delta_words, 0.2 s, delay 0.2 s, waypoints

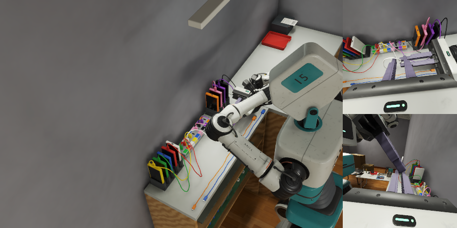R 146 1357 1250, -55 1 -83, -83 0 55, 11. L 140 1333 1242, -53 77 36, 56 0 83, 25. Base. Camera 1544, -8 72 69, 99 11 0

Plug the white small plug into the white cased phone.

R close 11 L up 1 tipaway 0 close 25 B500500500
